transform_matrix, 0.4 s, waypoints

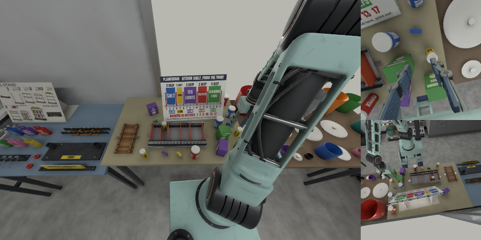R 384 -226 926, 0 0 -100, -5 -100 0, 48. Base. Camera -4 130 1476, 62 -4 -78, -7 -100 0
matrix: 0.999 -0.052 -0.005 0.384 -0.052 -0.999 0.004 -0.226 -0.005 -0.004 -1.000 0.926; gripper: 0.048
base: 0.000 0.000 0.000

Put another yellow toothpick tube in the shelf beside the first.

matrix: 0.999 -0.047 0.002 0.379 -0.047 -0.999 -0.010 -0.254 0.003 0.010 -1.000 0.915
base: 0.000 0.001 0.000
